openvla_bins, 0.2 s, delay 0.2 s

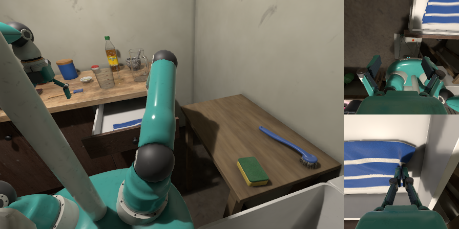R -91 33 978, 5 82 58, 96 -20 19, 3. L -461 -56 624, 6 82 57, 96 -20 19, 96. Camera 1367, -6 -82 -57

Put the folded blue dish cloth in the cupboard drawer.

129 127 127 128 129 128 85 128 128 128 128 128 128 255
